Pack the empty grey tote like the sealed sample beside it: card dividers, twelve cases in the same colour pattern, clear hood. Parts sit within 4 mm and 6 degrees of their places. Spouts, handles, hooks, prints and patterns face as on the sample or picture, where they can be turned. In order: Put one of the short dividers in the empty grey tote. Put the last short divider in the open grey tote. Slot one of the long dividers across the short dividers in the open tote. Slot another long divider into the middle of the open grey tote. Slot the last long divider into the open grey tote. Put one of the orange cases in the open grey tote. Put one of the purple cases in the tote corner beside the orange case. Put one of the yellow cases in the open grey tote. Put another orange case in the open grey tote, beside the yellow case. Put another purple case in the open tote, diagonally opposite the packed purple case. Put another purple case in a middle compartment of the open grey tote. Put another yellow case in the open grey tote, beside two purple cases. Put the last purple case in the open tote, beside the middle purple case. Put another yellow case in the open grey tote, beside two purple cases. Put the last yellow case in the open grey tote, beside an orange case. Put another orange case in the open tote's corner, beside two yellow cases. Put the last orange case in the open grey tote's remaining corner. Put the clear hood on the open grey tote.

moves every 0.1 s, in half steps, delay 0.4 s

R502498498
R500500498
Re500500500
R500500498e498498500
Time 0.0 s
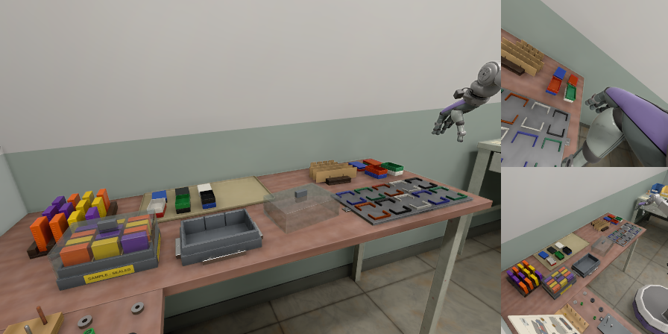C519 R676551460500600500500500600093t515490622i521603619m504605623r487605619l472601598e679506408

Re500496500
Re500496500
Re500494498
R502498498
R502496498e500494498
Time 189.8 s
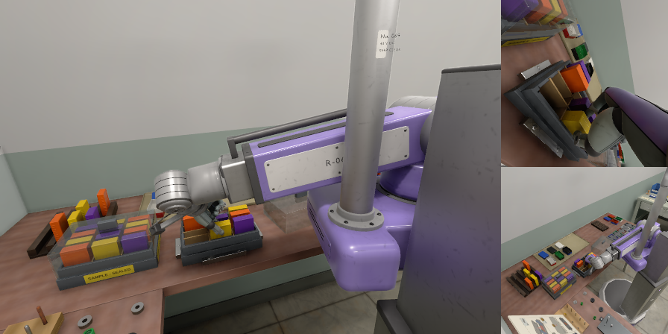C519 R475589387547586519474493596007t516529622i515568623m507533570r492528565l482531556e487541354

Ri500498500m499503505r500502506l500501507
Rm499501503r500502504l500501505
Rm500501503r500501503
Rr500500502l500501502
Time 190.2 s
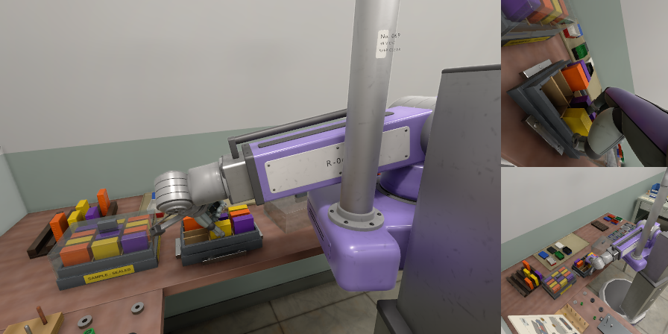C519 R475589386547586519474493596014t515525622i515573623m507534580r491530572l482531564e487541353

R502486500m500501502l500501502
R502464500498498500500m500500502
R489446504498490502500
R470440511498480502500m500500502
R442450516500470502500
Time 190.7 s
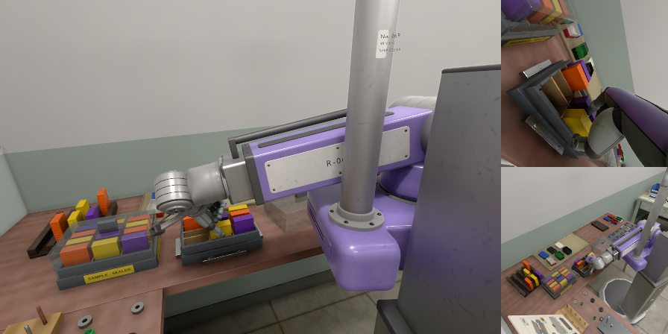C519 R475589386547586519474493596014t515524622i515571623m507536584r492531578l482532569e487540353

R419468519497462504500
R408484522497458504500
R406492523497458504500
R410496524497458504500
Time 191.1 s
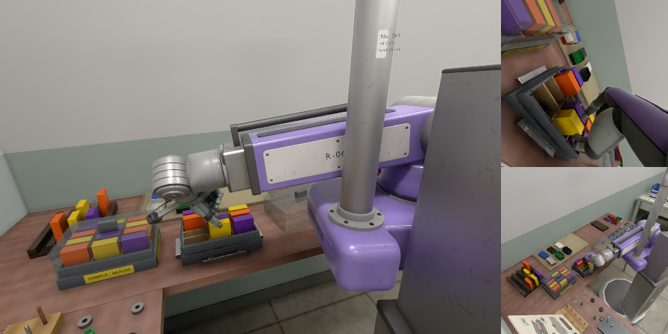C519 R471579387544587521466494594014t515524622i515571623m507536586r492531578l482533570e486531354

R412498524495458503500
R416498523495458505500
R418498523495458505500
R419498521495458505500
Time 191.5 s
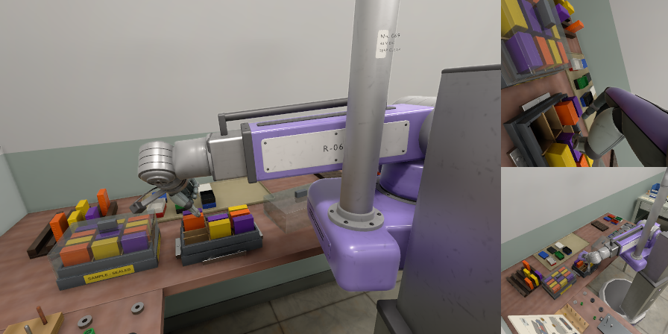C519 R454576391537588530443495582014t515524622i515571623m506536586r492531578l482533570e479529357

R419498521495458503500
R419498521495458503500
R421498522495458503500
R421500522495458503500
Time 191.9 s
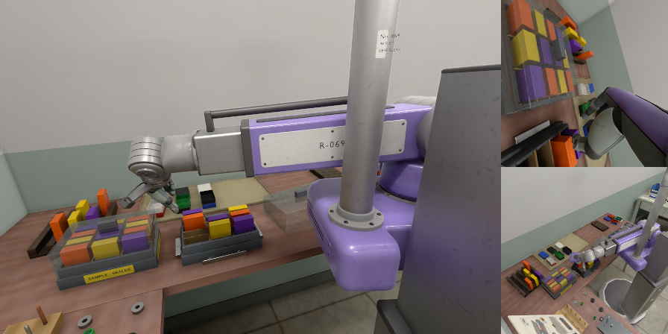C519 R435576396525590537421497561014t515524622i515571623m506536586r492531578l482533570e472528364

R420500524496458501500
R418500523496458501500
R418500525496458501500
R416500523494458501500
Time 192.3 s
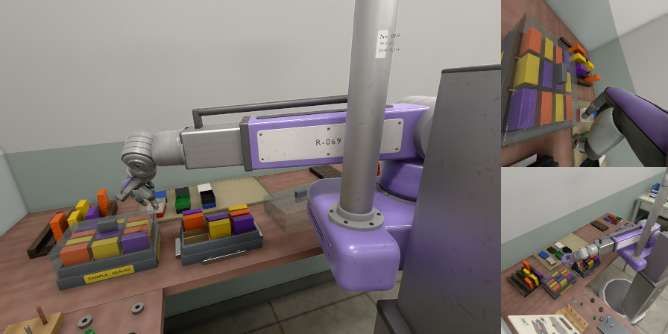C519 R421575400515591539409498541014t515524622i515571623m506536586r492531578l482533570e465527371

R414500525494458501500
R410498524494458501500
R410500526496458499500
R408500525496460499500
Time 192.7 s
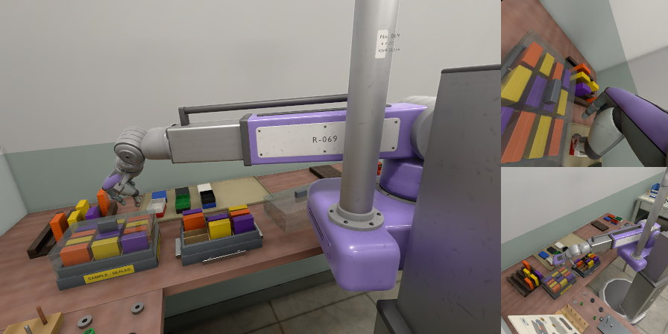C519 R405575404505592540401499515014t515524622i515571623m506536586r492531578l482533570e454527382

R405500527494460499500
R416508523494464499500
R439524519496470499500
R466530510498480502500
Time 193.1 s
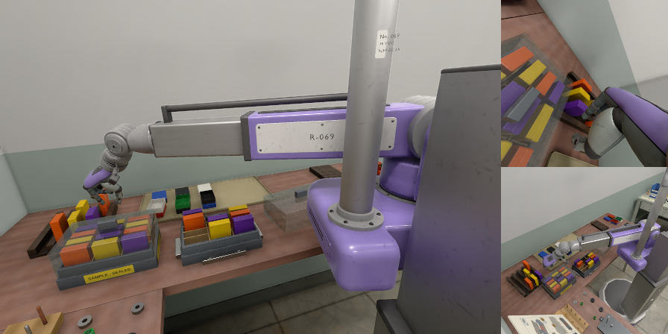C519 R387575408496593537401500488014t515524622i515571623m506536586r492531578l482533570e440526393

R487518506498490502500
R498506502
hold
hold
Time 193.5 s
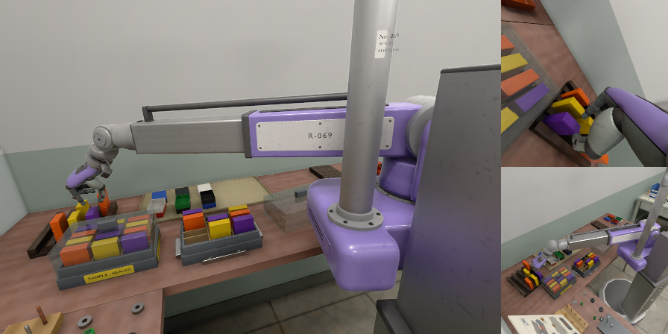C519 R372578412489594533406501466014t515524622i515571623m506536586r492531578l482533570e427529403

hold
R502510500
R500522500
R500530498
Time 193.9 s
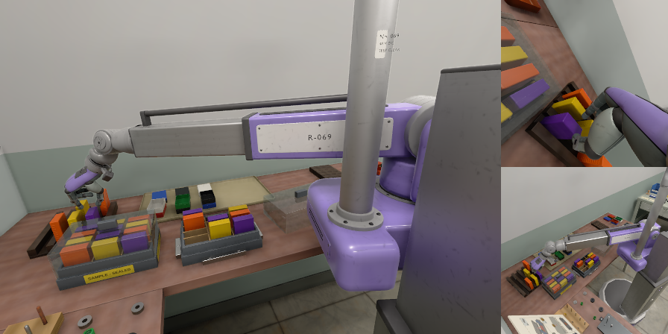C519 R371580412488594532407500464014t515524622i515571623m506536586r492531578l482533570e427530404

R502530498t500501500i500499500
R504526499t500505500i500495500
R502518500
Rt500504500i501495500
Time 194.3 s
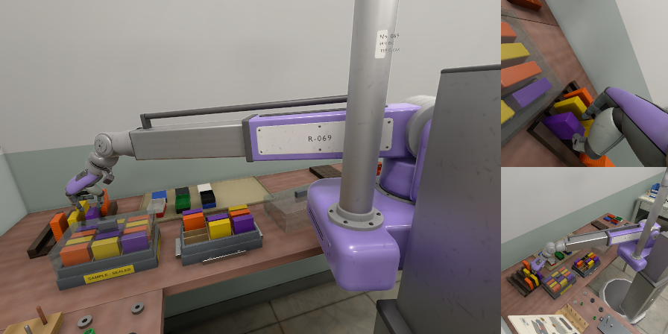C519 R371584412488594532407500464014t515524622i515571623m506536586r492531578l482533570e426533404

R502502500t500504500i501495499
Rt500504500i501495499
R502498500t500499500i500501500
Rt500504499i500497500m500500499r500500498l501500500
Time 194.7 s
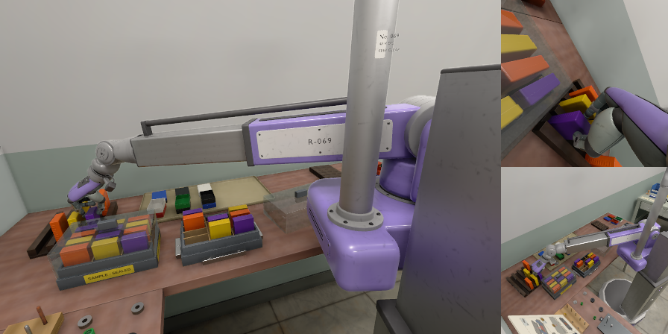C519 R371588412488594532407500464007t515529622i515566623m506536586r492531578l482533570e427537404

Rt501509497i501491499m500498496r500499496l501499497
Rt501511496i501488497l501499496
Rm500498496r500499496l502499496
Rt501513496i502488497m500498496r500499496l502500496
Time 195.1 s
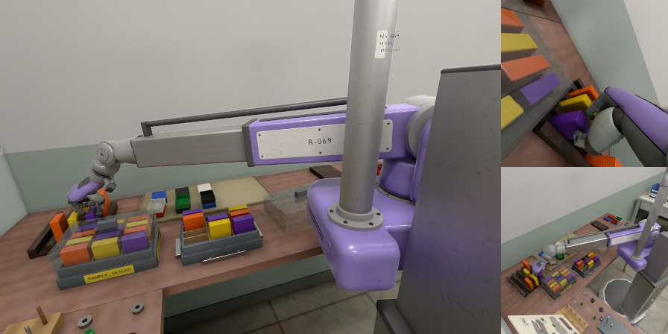C519 R371588412488594532407500464006t515530622i516565623m506536586r492531578l482533570e427537404

Rm500499496r500499496l501500496
Rm500499496r500499496l501499496
Rm500499496r500499496l500499496
R502492500i502487497m500499496r500499496l500500496
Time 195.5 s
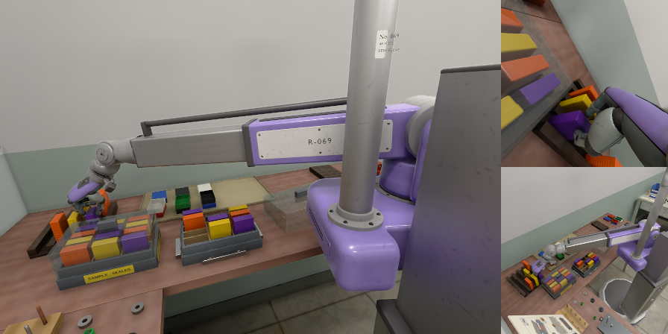C519 R371588412488594532407500464002t515531621i516563622m507533581r492530573l483532564e427537404

R502482500m500499496r500499496l500500497
R502464500m500499496r500499496l500500498
R502446500
R502426500m500500497r500500497
R502408500
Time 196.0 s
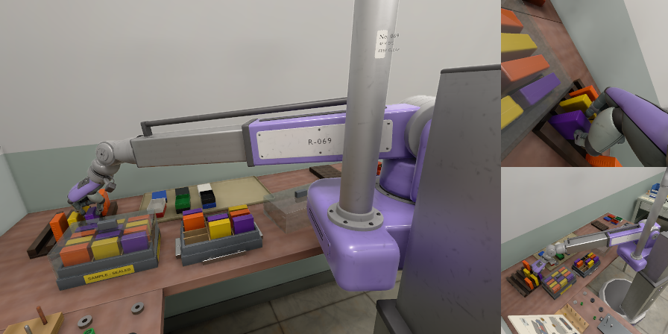C519 R371587412488594532407500464002t515531622i516564622m507532575r492528568l483531558e427536404

R512398500500494500500
R535400498500482500500
R564420498500468500500
R591454495500460500500
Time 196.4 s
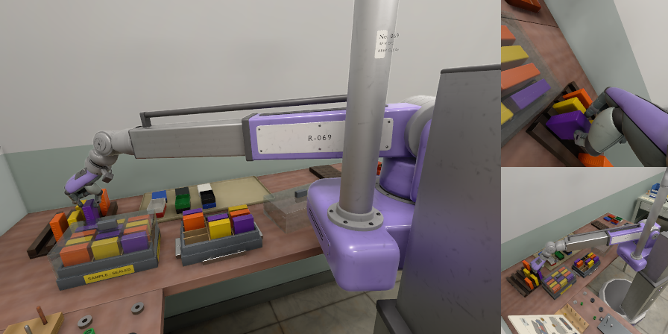C519 R371577412488594532407500464002t515531622i516563622m507532572r492528566l483531557e427525404

R605484493500458500500
R609498492500458500500
R607500494500458500500
R605500493498458500500
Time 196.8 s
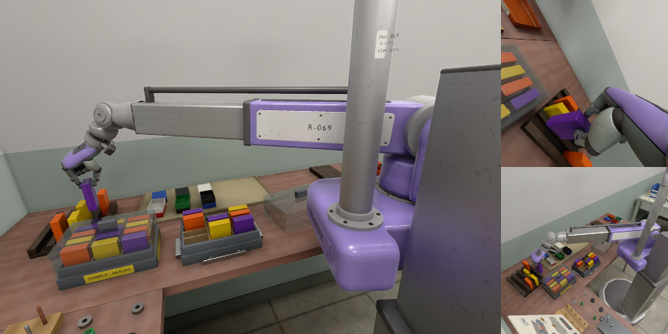C519 R378560412483594530413500451002t515531622i516563622m507532571r492528565l483531557e436512407

R603500495498458500500
R601500494498456498500
R599500494500456498500
R597500494500456498500
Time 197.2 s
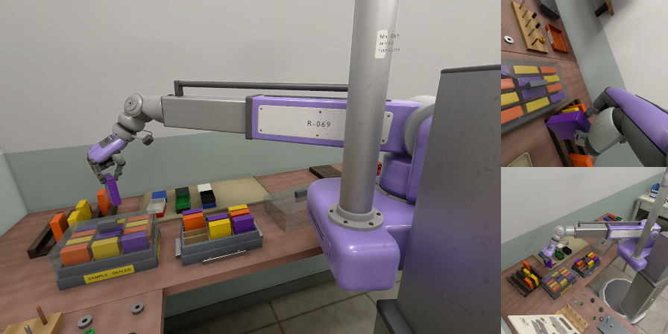C519 R398559410475594525429500429002t515531622i516563622m507532571r492528565l483531557e454512412

R598500496500458498500
R598500496498458498500
R599502494498458498500
R599502494498456498500
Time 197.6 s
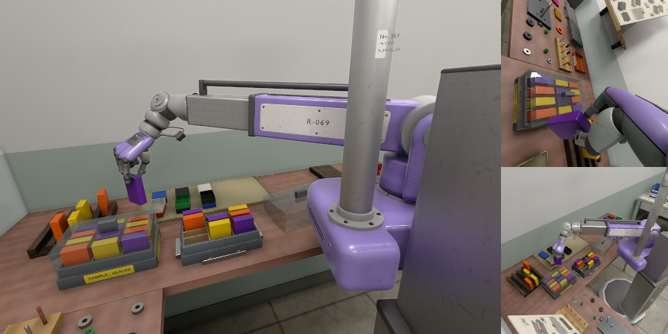C519 R419559408469594516455500411002t515531622i516563622m507532571r492528565l483531557e467512416

R601502494500456498500
R603502493500456498500
R607504494500458498500
R611506492498458498500t502512497m500500499r500501498l501500500
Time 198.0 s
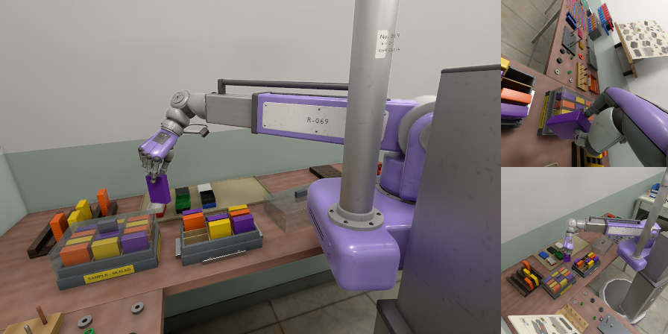C519 R434559407466594508477500403002t515531622i516563622m507532571r492528565l483531557e479512420

R609516494498460498500
R597536494500462498500
R572554495500470498500
R541564498
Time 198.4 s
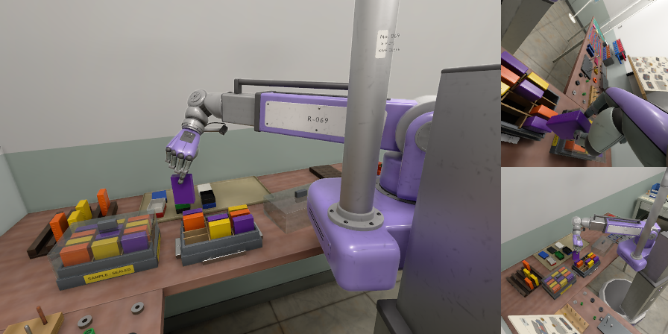C519 R454559405465594499505501400002t515531622i516563622m507532571r492528565l483531557e490513421

R516556499
R504532501500498498500
hold
R502500500
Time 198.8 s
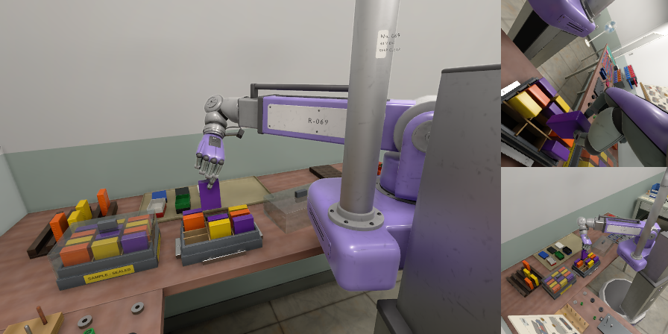C519 R470567404466594491527500404002t515531622i516563622m507532570r492529564l483531556e498520421

hold
R502500500
R501508504494502499500
R500516508488506498500
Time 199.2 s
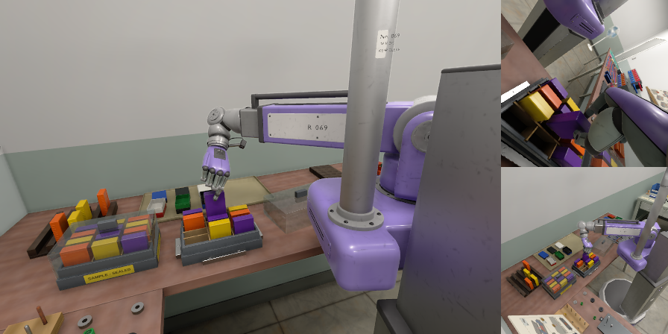C519 R471573404467594490529500404002t515531622i516563622m507532570r492529564l483531556e498524421

R500514508
R499508504494502499500
R502510500
R502516500
R502528500
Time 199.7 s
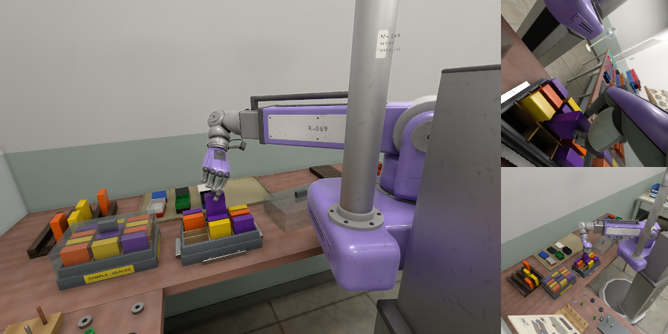C519 R471575405468594486527495404002t515531622i516563622m507532570r492529564l483531556e497527424

R502536500
R502542498
R502538498
R502532498502500502500
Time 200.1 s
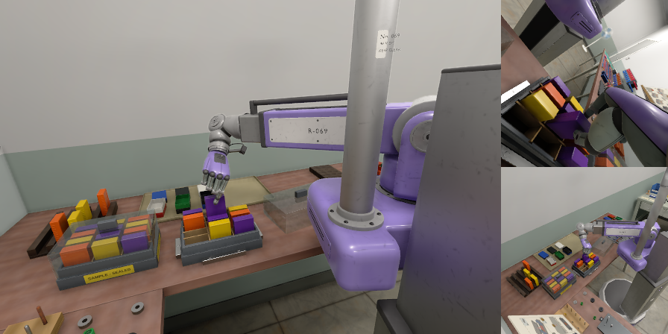C519 R471577405468594485527494404002t515531622i516563622m507532570r492529564l483531556e497530424

R502524498t501510497i501490498
R502514498502500500500t500504499i500496499r500500499
R502508498502500500500t500499500i501500500r500500501
R502502500i500501500r499500500
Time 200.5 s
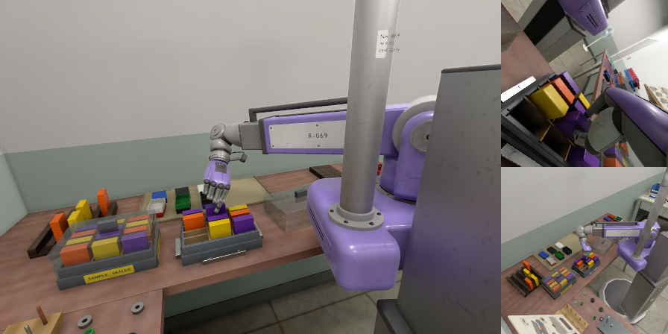C519 R471585405468594485527494404002t515531622i516563622m507532570r492529564l483531556e497536424

R501500504t500499500r500500499
R500498508t500499500i500501500r500500499
R498498510t500497500i500502500
Rt500496500i500504500
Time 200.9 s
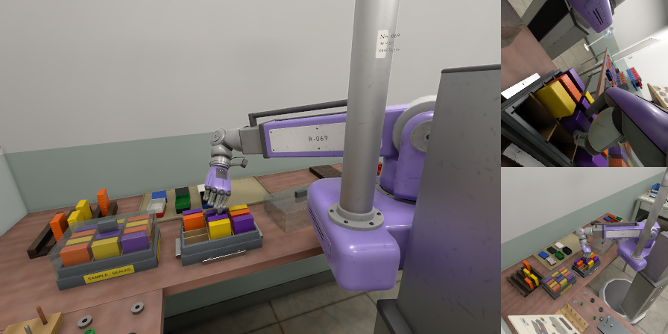C519 R471588405467594486527495404004t515530622i516565623m507532570r492529565l483531557e497538424

Ri500504500
hold
Ri500501500
Rt500498500m500500505r500500503l500500506
